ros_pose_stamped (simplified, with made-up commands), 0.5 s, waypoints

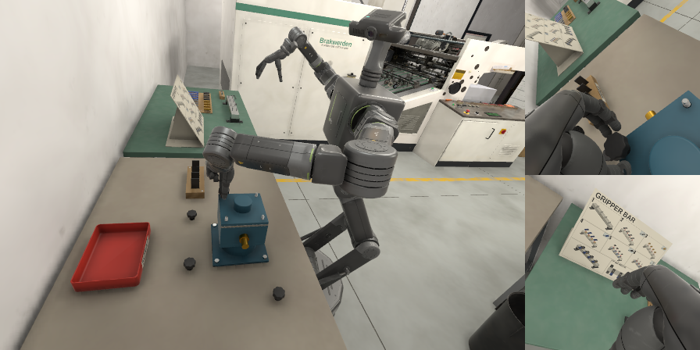R 331 -384 366, 0 0 -100, 100 0 0, 96, tips 15 -12 123, 21 106 124, 4 106 125, -13 107 122, -28 104 102. L 441 340 183, 0 0 -100, -16 99 0, 37, tips 15 -21 124, 24 -73 126, 6 -73 125, -10 -40 66, -22 -40 60. Base. Camera 373 945 641, -5 -84 -54, -99 -2 13
right_pose: {position: {x: 0.3314, y: -0.3844, z: 0.3657}, orientation: {x: 0.707, y: 0.707, z: -0.001, w: 0.000}}
right_gripper: {position: 0.0960}
right_thumb: {thumb_x: 0.0150, thumb_y: -0.0120, thumb_z: 0.1231}
right_index: {index_x: 0.0211, index_y: 0.1056, index_z: 0.1242}
right_middle: {middle_x: 0.0040, middle_y: 0.1063, middle_z: 0.1253}
right_ring: {ring_x: -0.0125, ring_y: 0.1067, ring_z: 0.1216}
right_little: {little_x: -0.0281, little_y: 0.1044, little_z: 0.1022}
left_pose: {position: {x: 0.4414, y: 0.3398, z: 0.1832}, orientation: {x: 0.079, y: -0.997, z: -0.002, w: 0.001}}
left_gripper: {position: 0.0370}
left_thumb: {thumb_x: 0.0151, thumb_y: -0.0207, thumb_z: 0.1242}
left_index: {index_x: 0.0235, index_y: -0.0727, index_z: 0.1256}
left_middle: {middle_x: 0.0065, middle_y: -0.0726, middle_z: 0.1255}
left_ring: {ring_x: -0.0100, ring_y: -0.0400, ring_z: 0.0657}
left_little: {little_x: -0.0218, little_y: -0.0395, little_z: 0.0596}
base: {forward: 0.0000, left: 0.0000, turn_left: 0.000}

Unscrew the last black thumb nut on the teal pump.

right_pose: {position: {x: 0.3326, y: -0.3848, z: 0.3653}, orientation: {x: 0.707, y: 0.707, z: -0.001, w: 0.000}}
left_pose: {position: {x: 0.4421, y: 0.3391, z: 0.1823}, orientation: {x: -0.487, y: -0.874, z: -0.004, w: 0.001}}
left_gripper: {position: 0.0297}
left_thumb: {thumb_x: 0.0152, thumb_y: -0.0247, thumb_z: 0.1242}
left_index: {index_x: 0.0235, index_y: -0.0677, index_z: 0.1256}
left_middle: {middle_x: 0.0065, middle_y: -0.0681, middle_z: 0.1255}
left_ring: {ring_x: -0.0101, ring_y: -0.0403, ring_z: 0.0653}
left_little: {little_x: -0.0216, little_y: -0.0395, little_z: 0.0596}
base: {forward: 0.0000, left: -0.0001, turn_left: 0.000}
